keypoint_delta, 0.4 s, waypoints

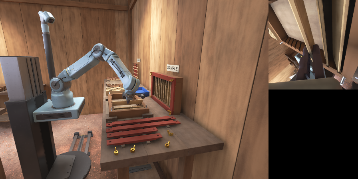R -44 287 845, -14 77 63, 17 64 -75, 6. Base. Camera 391, 0 23 97, 100 0 0

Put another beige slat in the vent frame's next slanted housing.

R494526523502505494500498503 B500500500
